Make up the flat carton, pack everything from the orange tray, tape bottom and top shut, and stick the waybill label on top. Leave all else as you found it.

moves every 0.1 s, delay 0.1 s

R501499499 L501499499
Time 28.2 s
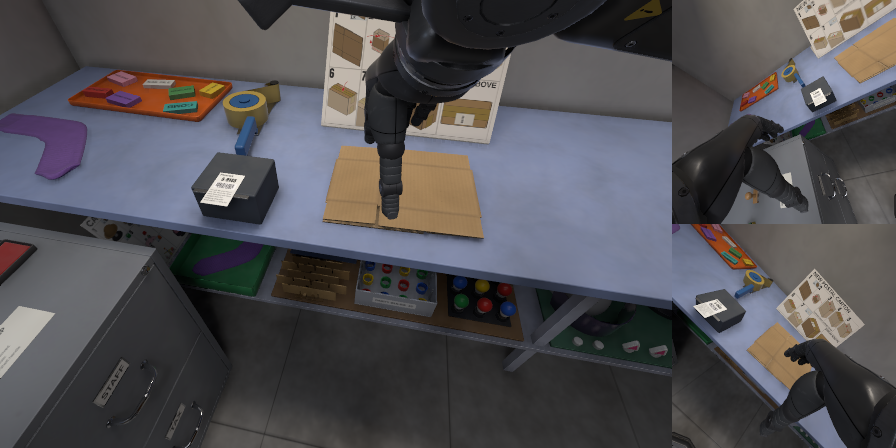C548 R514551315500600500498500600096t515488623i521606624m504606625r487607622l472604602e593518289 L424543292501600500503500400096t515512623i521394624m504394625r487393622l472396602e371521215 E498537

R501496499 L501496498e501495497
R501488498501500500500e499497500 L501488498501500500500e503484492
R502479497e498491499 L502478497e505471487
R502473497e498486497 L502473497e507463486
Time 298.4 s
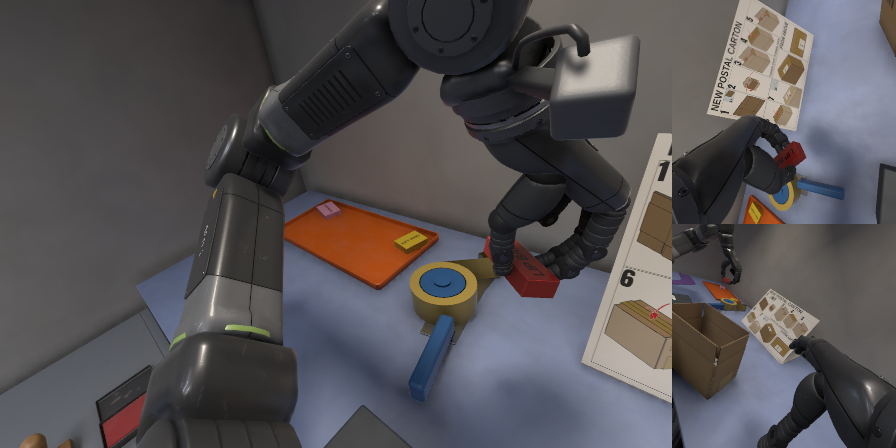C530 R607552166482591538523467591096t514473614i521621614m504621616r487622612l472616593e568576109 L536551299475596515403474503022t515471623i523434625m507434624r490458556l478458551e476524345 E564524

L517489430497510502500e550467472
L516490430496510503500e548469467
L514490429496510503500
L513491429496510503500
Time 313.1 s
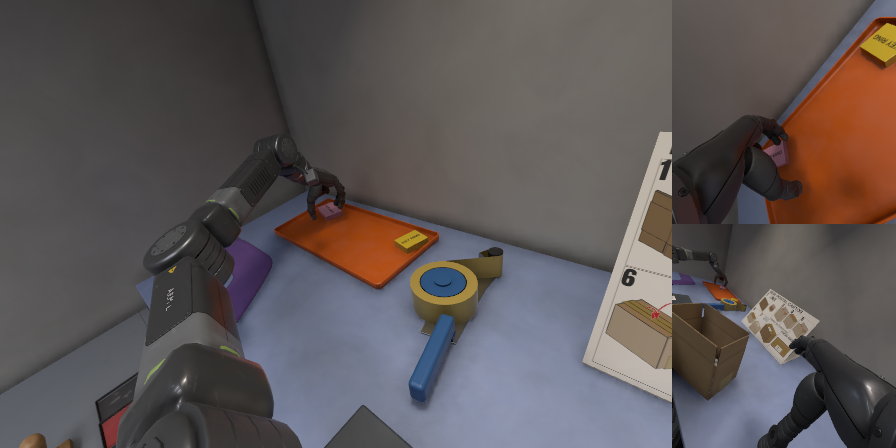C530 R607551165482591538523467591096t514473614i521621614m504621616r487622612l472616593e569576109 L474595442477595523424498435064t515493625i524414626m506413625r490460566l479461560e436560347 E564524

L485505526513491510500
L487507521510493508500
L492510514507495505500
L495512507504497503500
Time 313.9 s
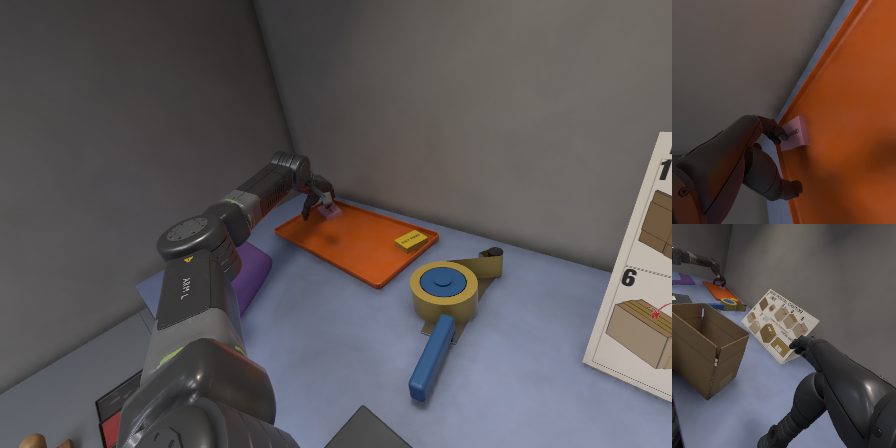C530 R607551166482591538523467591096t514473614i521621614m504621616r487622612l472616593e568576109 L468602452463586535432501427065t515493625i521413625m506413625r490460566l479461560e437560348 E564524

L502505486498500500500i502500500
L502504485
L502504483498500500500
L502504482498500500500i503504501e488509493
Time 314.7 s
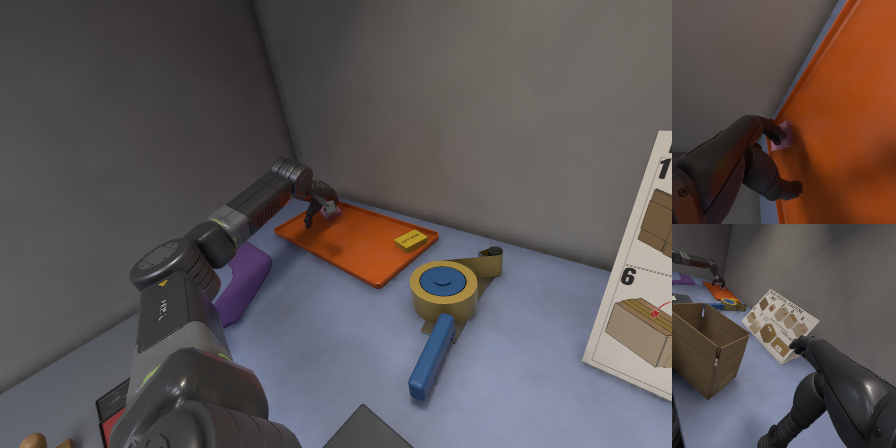C530 R607551165482591538523467591096t514473614i521621614m504621616r487622612l472616593e568576109 L470603439465588533432501426064t515493625i524414626m506413625r490460566l479461560e426566342 E564524

L504499479498500500500i501501500
L505498478498500499500i499498500
L505498478498500499500i499497500e491509492
L505499478498500499500
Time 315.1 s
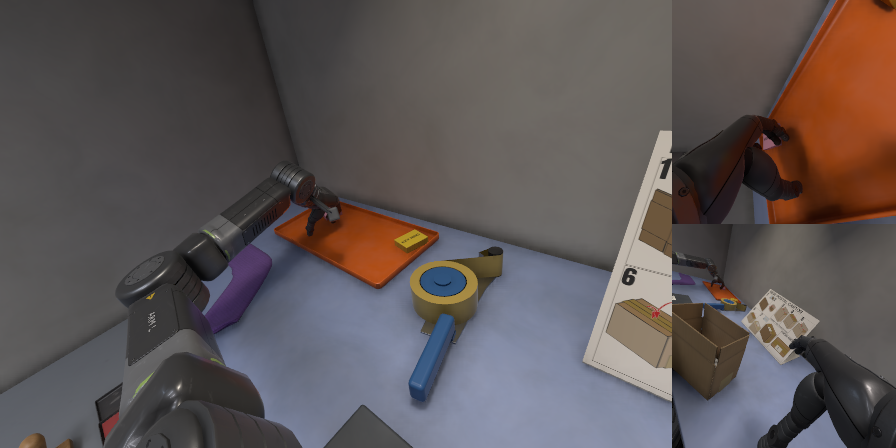C530 R607551165482591538523467591096t514473614i521621614m504621616r487622612l472616593e568576109 L472603431466589531432500426064t515493625i524415626m506413625r490460566l479461560e422569338 E564524

L504499478
L504499479499500499500
L503499486
hold
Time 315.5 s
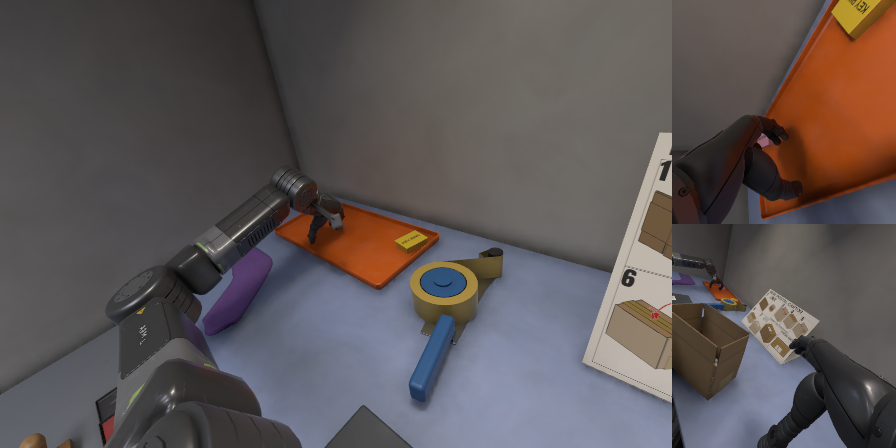C530 R607551165482591538523467591096t514473614i521621614m504621616r487622612l472616593e569576109 L474603422467590530432500426065t515493625i524414626m506413625r490460566l479461560e419572336 E564524

L500499499
hold
hold
L500489504500502500500
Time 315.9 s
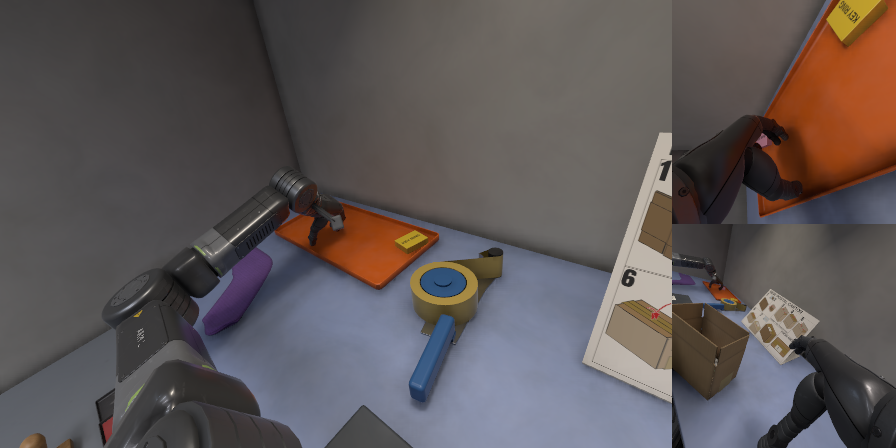C530 R607551165482591538523467591096t514473614i521621614m504621616r487622612l472616593e569576109 L474603422467590530432500426065t515493625i524414626m506413625r490460566l479461560e419572336 E564524

L501481509500503499500
L502481519500506499500
L502489528501509498500
L503495534502511498500
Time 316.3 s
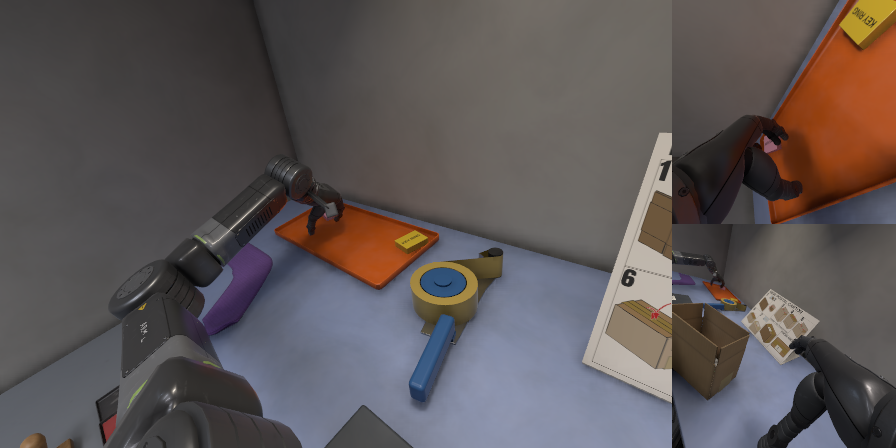C530 R607551165482591538523467591096t514473614i521621614m504621616r487622612l472616593e569576109 L475597431472590533425502433065t515493625i524414626m506413625r490460566l479461560e423569339 E564524

L503497536502512498500
L504497537501512498500
L503496536501511498500
L503497534502511498500
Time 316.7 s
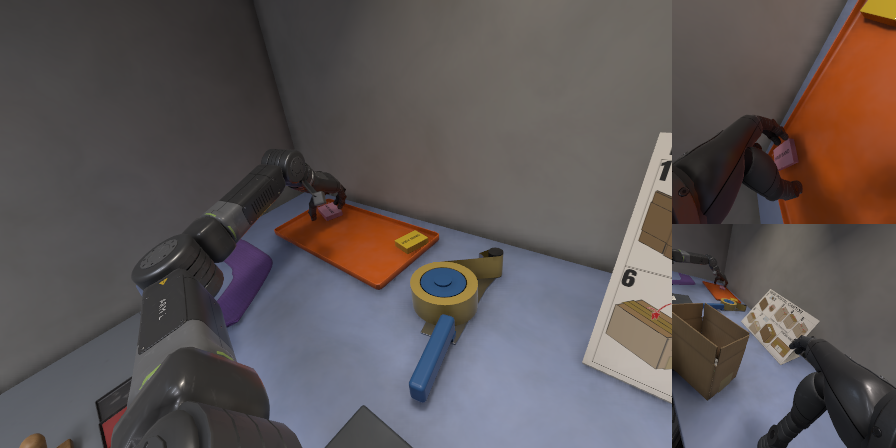C530 R607551165482591538523467591096t514473614i521621614m504621616r487622612l472616593e569576109 L477597446480591538416504446065t515493625i524414626m506413625r490460566l479461560e433562345 E564524

L501496532502510498500
L501495524502507498500
L501496512502503499500
hold
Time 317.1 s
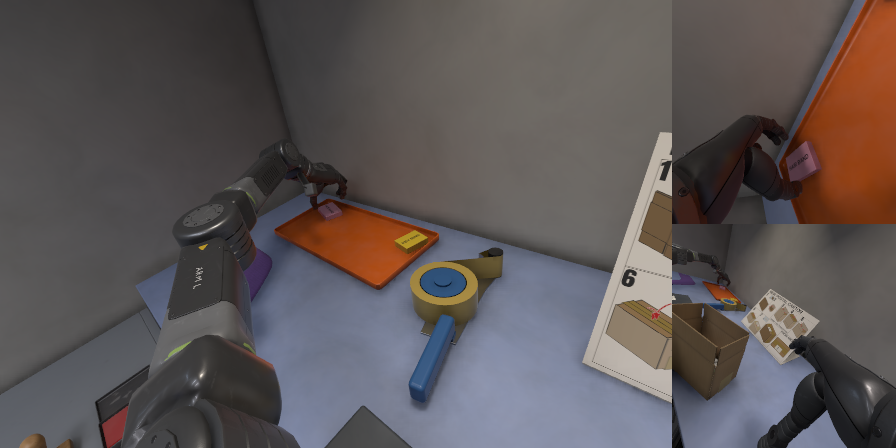C530 R607551165482591538523467591096t514473614i521621614m504621616r487622612l472616593e568576109 L478596454485590541412506453065t515493625i524414626m506413625r490460566l479461560e446555350 E564524

L499498499
hold
hold
L500500499
L499507499
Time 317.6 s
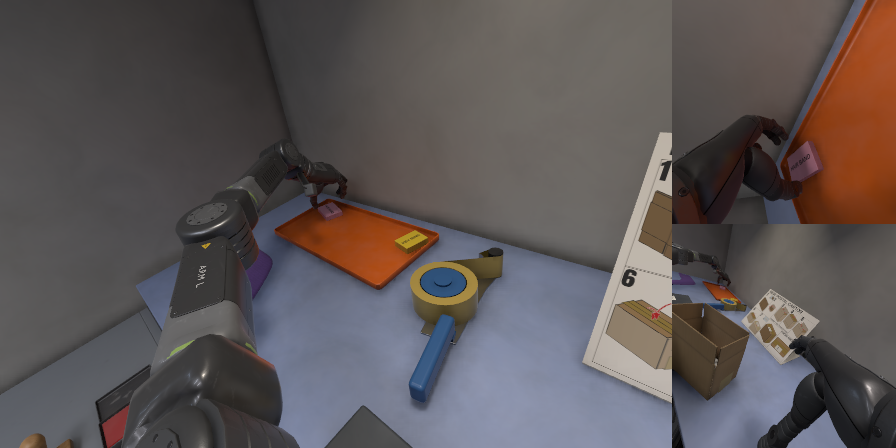C530 R607551165482591538523467591096t514473614i521621614m504621616r487622612l472616593e569576109 L478596454485590541412507453065t515493625i524414626m506413625r490460566l479461560e446556350 E564524

L498514499501500500500
L498516498
L499515499
L499513499
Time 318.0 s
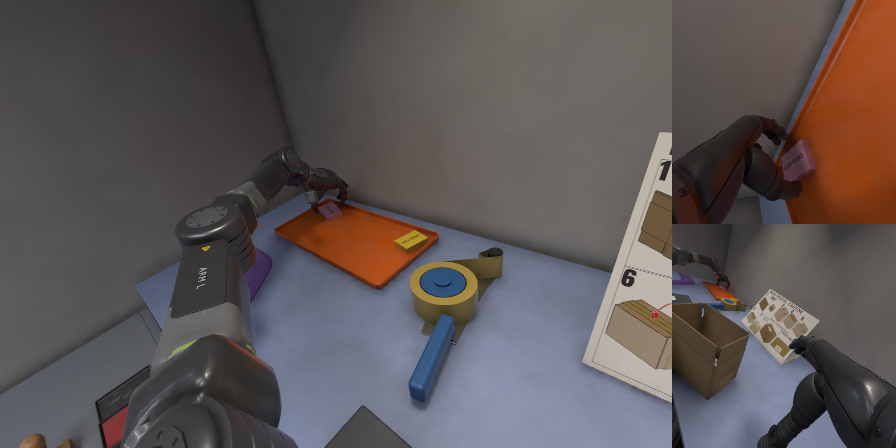C530 R607551165482591538523467591096t514473614i521621614m504621616r487622612l472616593e569576109 L477602454485590542412507453065t515493625i524414626m506413625r490460566l479461560e445557350 E564524

L499511499
hold
hold
L500499499
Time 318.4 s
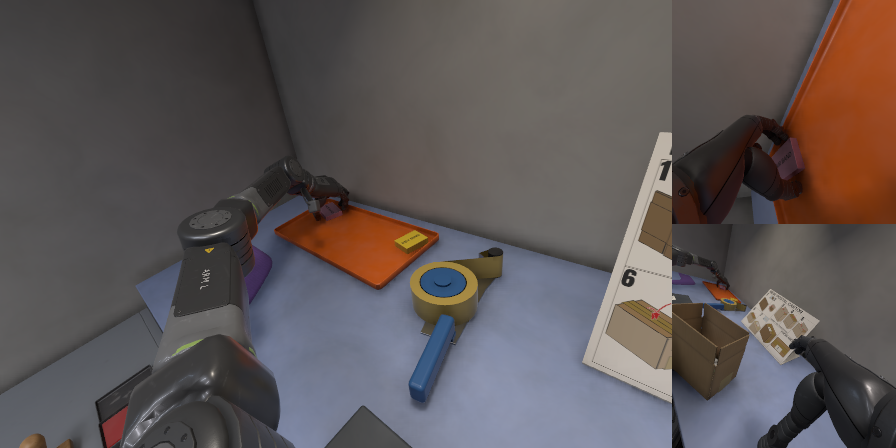C530 R607551165482591538523467591096t514473614i521621614m504621616r487622612l472616593e569576109 L477606454485590542412507453065t514494625i524414626m506413625r490460566l479461560e445558350 E564524

Lt501499500i499502500m500503501
Lt501493500i499508500m500508501
Lt501489500i500511500m500512500
Lt501489500i500510500m500507500
Lt501491500m500506500
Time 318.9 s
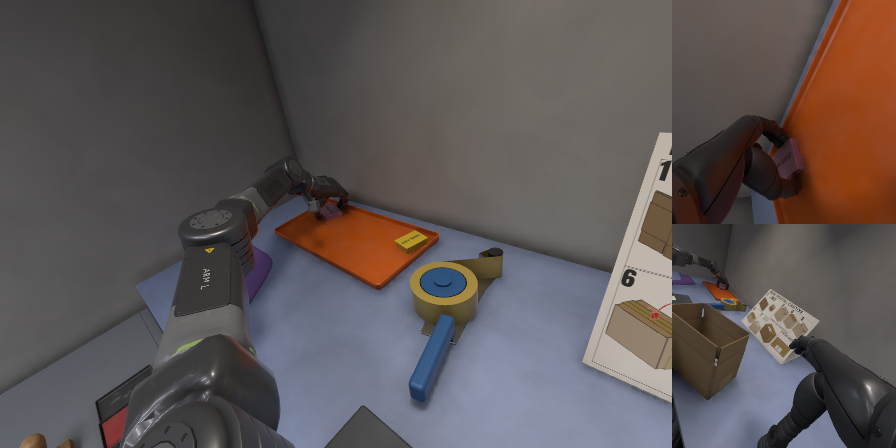C530 R607551165482591538523467591096t514473614i521621614m504621616r487622612l472616593e569576109 L477606454485590542412507453048t515486625i524424626m506423626r490460566l479461560e445558350 E564524

Lt501497499i500501499m500503499l500500499
Lt501487498i499506499m500507498r500500498l500500498
Lt502477495i499511497m500511496r500500497l501500497
L499499499t502476495i499511498m500512496r500500497
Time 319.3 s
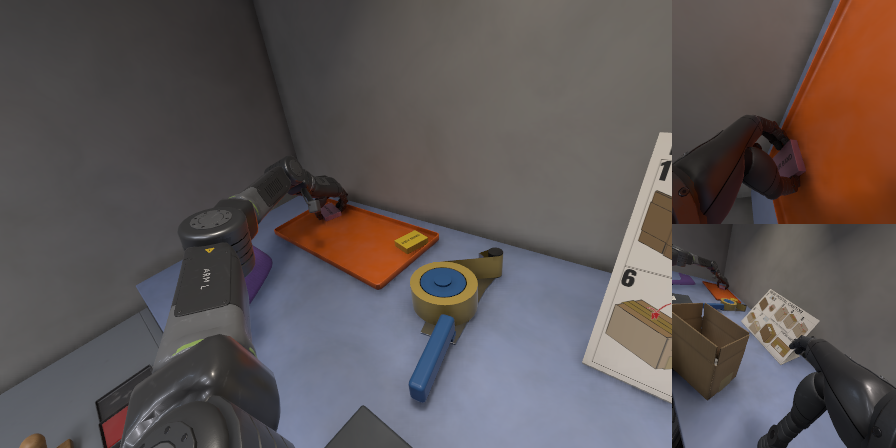C530 R607551165482591538523467591096t514473614i521621614m504621616r487622612l472616593e569576109 L477606454485590542412507454045t515485624i524425625m506424625r490460565l479461558e445558350 E564524

Lt502474494i499514497m500515496r500500497l501499497
Lr500500497
Lr500500497l500500498
Lm499513497r500500497l500500498
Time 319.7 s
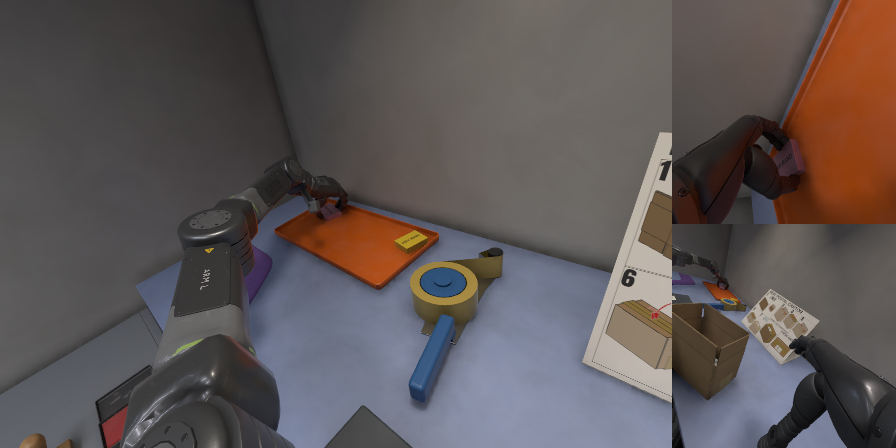C530 R607551165482591538523467591096t514473614i521621614m504621616r487622612l472616593e569576109 L477606454485590542412507454043t515484624i524426625m507426625r490460560l479461555e445558350 E564524

hold
L500496498r500499497l500499498
L500491495
L502487489500501500500
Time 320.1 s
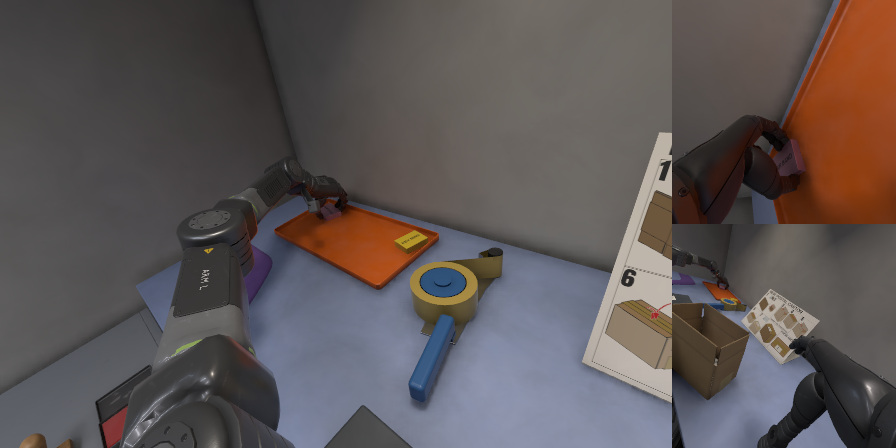C530 R607551165482591538523467591096t514473614i521621614m504621616r487622612l472616593e568576109 L477605454485590542412507453043t515484624i524425625m506426625r490459558l479460552e443558349 E564524

L503485484r499499499l500499499
L503484480
L503483478
L503483476r500498499l500499499
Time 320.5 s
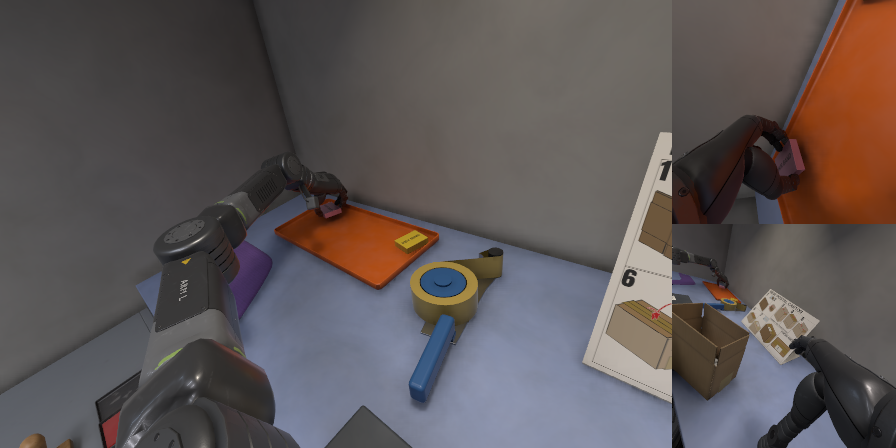C530 R607551165482591538523467591096t514473614i521621614m504621616r487622612l472616593e569576109 L479599446485589542411507454043t515483624i524425625m506426625r490458556l478459551e434561346 E564524

L503483475e482512490
L502486480e488512492
L501492490
L500497497
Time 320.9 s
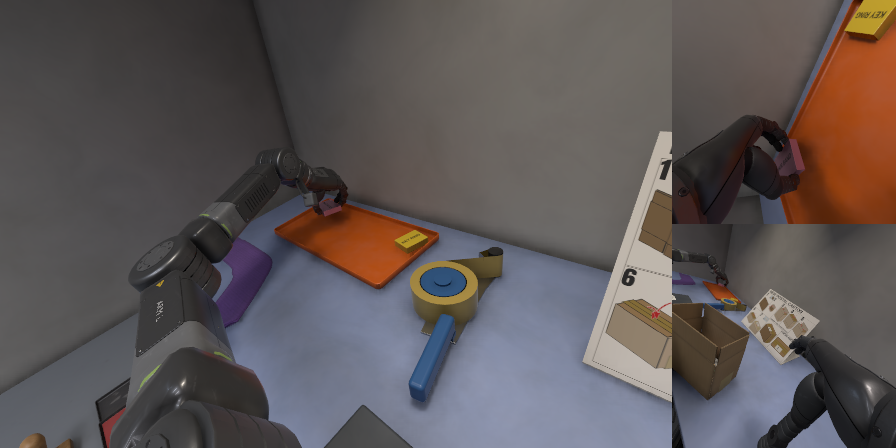C530 R607551165482591538523467591096t514473614i521621614m504621616r487622612l472616593e569576109 L479594439486589543411507454042t515483624i524425625m506426625r490457556l478458551e428565343 E564524

hold
Lt500475494
hold
hold
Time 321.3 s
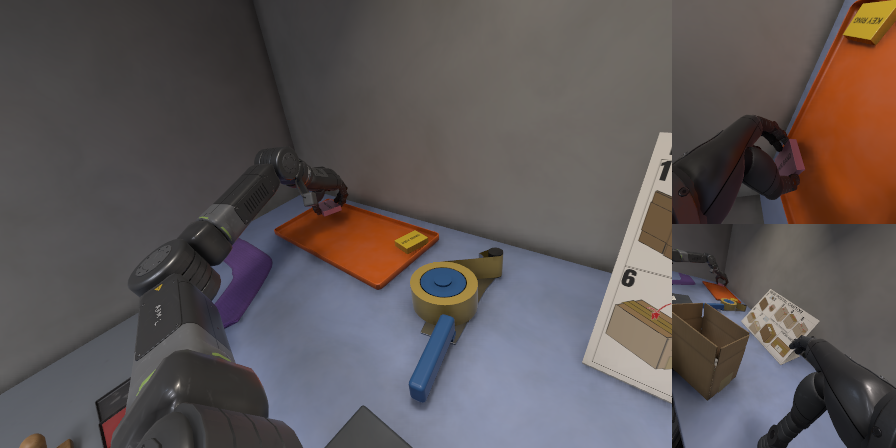C530 R607551165482591538523467591096t514473614i521621614m504621616r487622612l472616593e569576109 L479594439485590542411507454042t515483624i524425625m506426625r490457556l478458551e428565343 E564524

L505482491499501501500
L512468481499502501500
L523465465498504502500
L531475451497505503500
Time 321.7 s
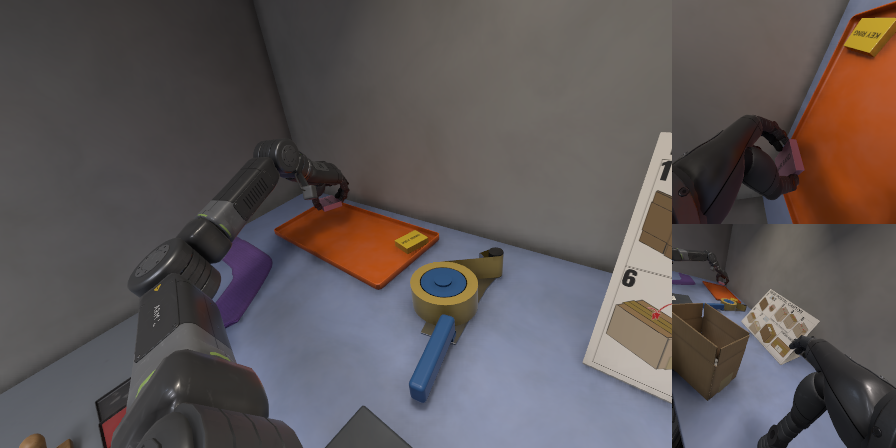C530 R607551165482591538523467591096t514473614i521621614m504621616r487622612l472616593e569576109 L482586434486590542410506456042t514483624i524425625m506426625r490457556l478458551e428565342 E564524

L536480444496506503500
L537482441496507503500
L538482440496507504500e504498502
L538483440496507504500e509496505
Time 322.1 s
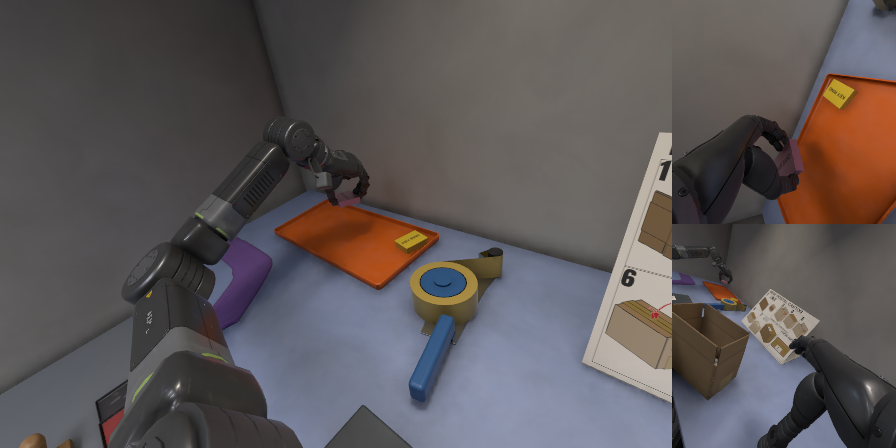C530 R607551165482591538523467591096t514473614i521621614m504621616r487622612l472616593e569576109 L498577409485591539406499465042t514483624i524425625m506426625r490457556l478458550e426565342 E564524

L538482440495507503500e512493508
L537482439495508503500t502475495m500513496
L536482439495508504500
L535482438495507504500
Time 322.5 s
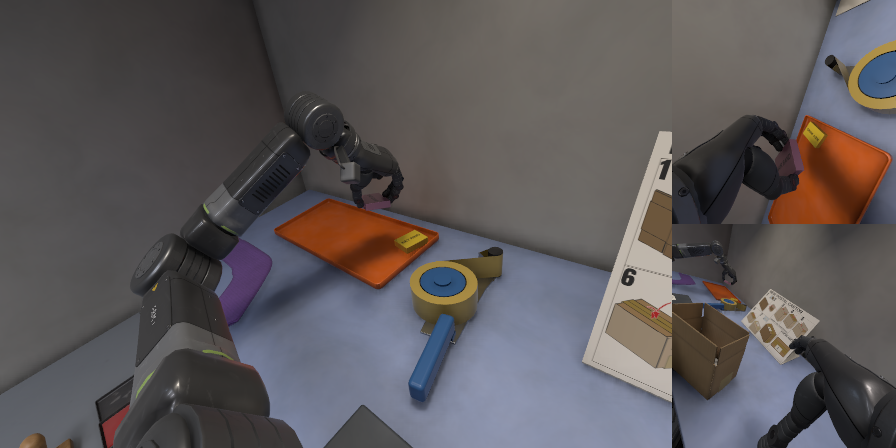C530 R607551165482591538523467591096t514473614i521621614m504621616r487622612l472616593e568576109 L511571387484592536404494474043t514483624i524426625m506426625r490457556l478458550e432561345 E564524

L534482438495507503500
L532482437495507503500t502476495m500512496
L531482436496507503500e531473508
L530482436496507504500e534469508
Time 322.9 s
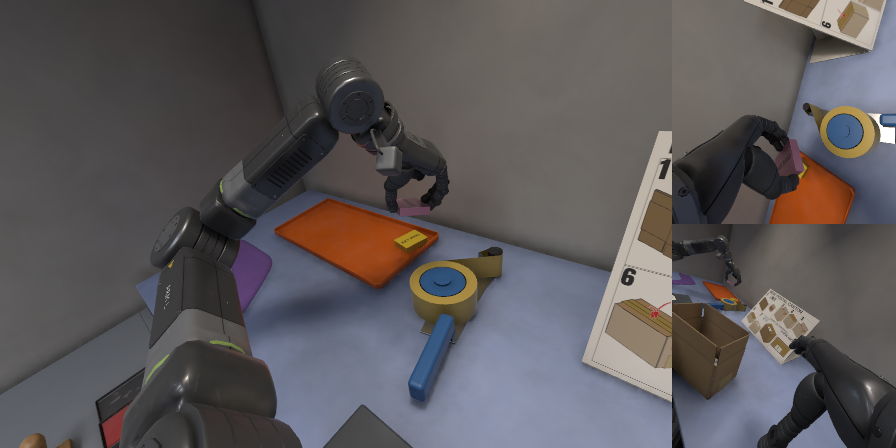C530 R607551165482591538523467591096t514473614i521621614m504621616r487622612l472616593e568576109 L524564362483593532402488483043t514484624i524426625m506426625r490457556l478458550e443552349 E564524

L528481436496507504500e536468506
L526482435495508504500e539465502
L525482435495508503500t503477495
L524482435495507503500
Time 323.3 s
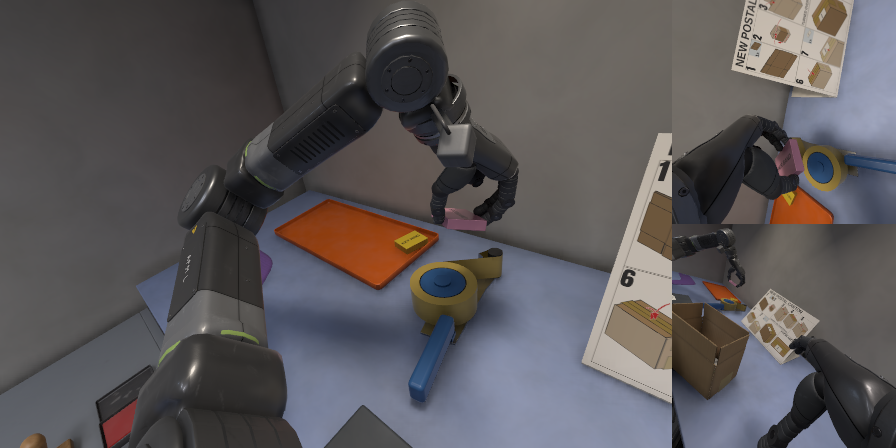C530 R607552166482591538523467591096t514473614i521621614m504621616r487622612l472616593e568576109 L535557336481594529402482494043t514484624i524426625m506426625r490457556l478458550e458538350 E564524

L523482434496507503500
L521483434496507503500t502475494e545465487
L520484433495507503500e544464482
L518485433495507503500e543466478
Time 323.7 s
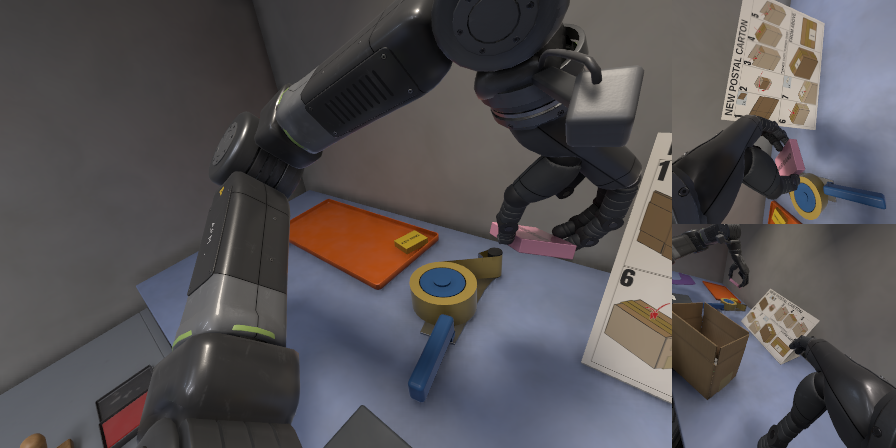C530 R607552166482591538523467591096t514473614i521621614m504621616r487622612l472616593e568576109 L544551309479594527403477505043t515484624i524425625m506426625r490457556l478458550e477524345 E564524

L516485432496507503500
L516487433496507503500
L515488432495507503500e543474466
L513489432495507503500e540476463
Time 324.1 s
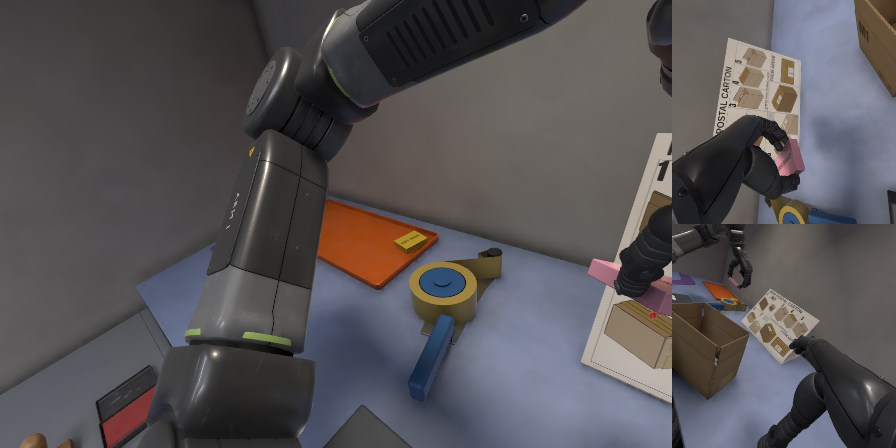C529 R607552166482591538523467591096t514473614i521621614m504621616r487622612l472616593e568577110 L551546281477594524405473516042t515483624i524425625m506426625r490457556l478458550e495512333 E564524

L511489431496508503500e539478459
L510490431496508503500e538482456
L509491431495507503500e535485453
L508491430495507503500e533487450
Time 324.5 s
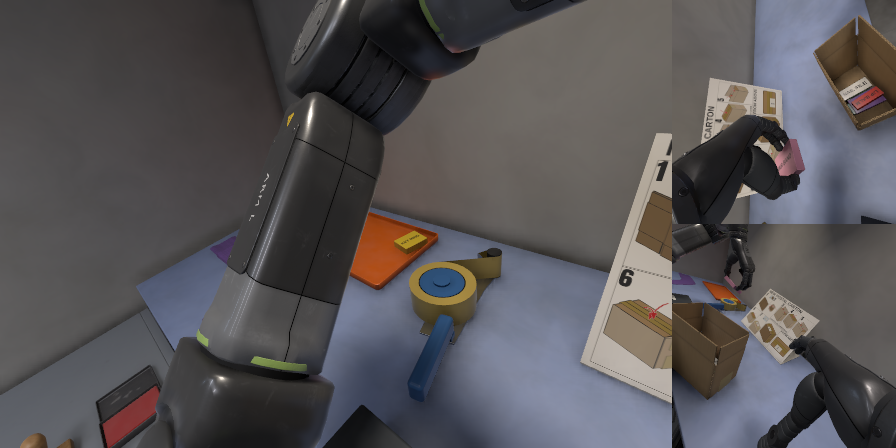C529 R606552166482591538523467591096t514473614i521621614m504621616r487622612l472616593e568576110 L556541249474594521409469529042t515483624i524425625m506426625r490457556l478458550e510504315 E564524

L508492431496507503500e531490447
L507493430496507503500t501475495i498515497m500513496e528493445
L507496433496507503500e522495444
L506499438496506503500e513493446
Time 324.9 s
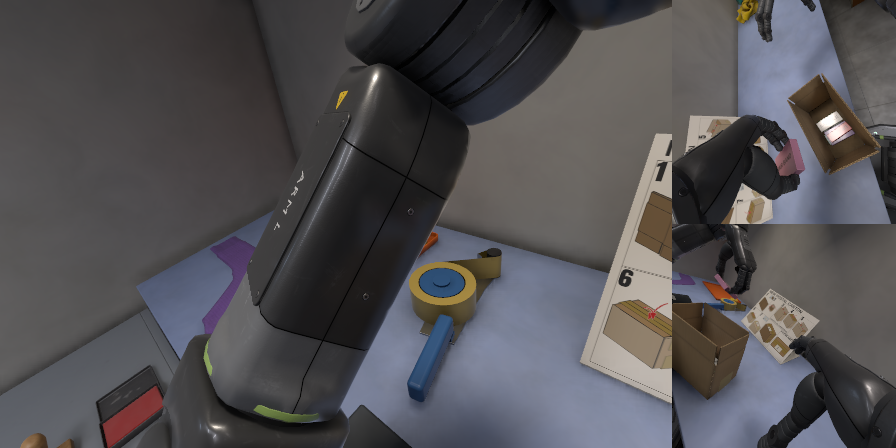C529 R606552166482591538523467591096t514473614i521621614m504621616r487622612l472616593e568576110 L560539221471594519414466539043t515484624i524426625m507426625r490457556l478458550e521500293 E564524

L505508450496505502500e511498457
L504519462497504501500t501477495i498513497m499511496e512505470
L502535479i498512498
L501546492m500511497
